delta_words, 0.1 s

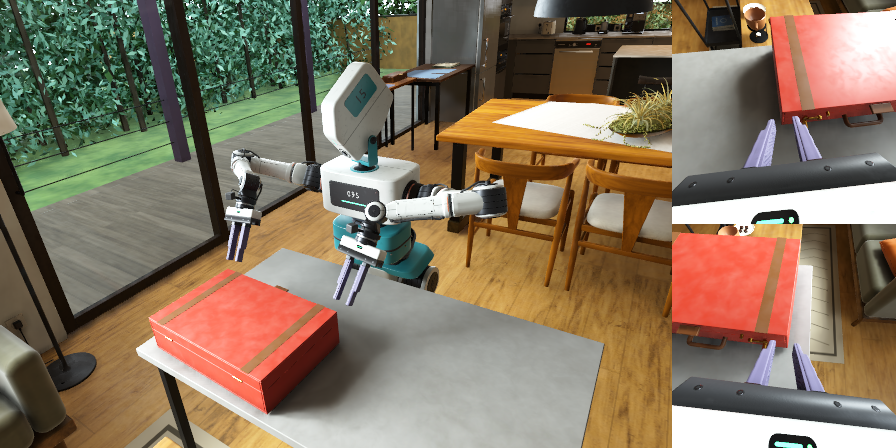R -395 757 1312, -24 82 -52, -81 12 57, 32. L -31 757 1045, -42 82 -40, -80 -12 59, 32. Base. Camera 1672, -3 45 89, 100 7 0

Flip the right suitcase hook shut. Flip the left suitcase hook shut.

R right 20 down 8 near 2 tipaway 2 tipleft 1 L left 7 down 8 away 20 tipnear 1 tipright 3 B500500500
